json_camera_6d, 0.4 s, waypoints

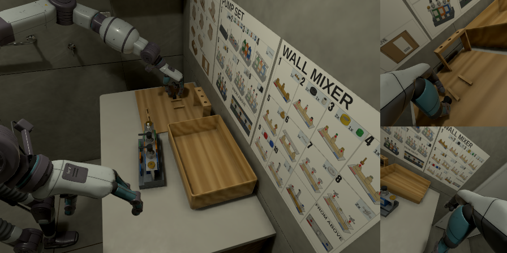R -195 178 534, -2 72 69, 99 -7 10, 119, tips 21 -14 152, 30 130 154, 6 130 154. L -87 -189 1331, -1 73 69, -100 -5 3, 18, tips 21 -31 153, 23 -85 155, 8 -55 93. Camera 1711, 2 -72 -69
{"right": {"position": [-0.195, 0.178, 0.534], "rotation": [-0.115, -0.688, 0.717, 0.993, -0.067, 0.095], "gripper": 0.119, "thumb": [0.021, -0.014, 0.152], "index": [0.030, 0.130, 0.154], "middle": [0.006, 0.130, 0.154]}, "left": {"position": [-0.087, -0.189, 1.331], "rotation": [-0.058, 0.683, -0.728, -0.998, -0.048, 0.035], "gripper": 0.018, "thumb": [0.021, -0.031, 0.153], "index": [0.023, -0.085, 0.155], "middle": [0.008, -0.055, 0.093]}}

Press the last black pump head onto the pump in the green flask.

{"right": {"position": [-0.195, 0.178, 0.534], "rotation": [-0.115, -0.688, 0.717, 0.993, -0.067, 0.095], "gripper": 0.119, "thumb": [0.021, -0.014, 0.152], "index": [0.030, 0.130, 0.154], "middle": [0.006, 0.130, 0.155]}, "left": {"position": [-0.087, -0.178, 1.342], "rotation": [-0.059, 0.691, -0.720, -0.998, -0.052, 0.031], "gripper": 0.018, "thumb": [0.021, -0.031, 0.153], "index": [0.023, -0.085, 0.155], "middle": [0.008, -0.055, 0.093]}}
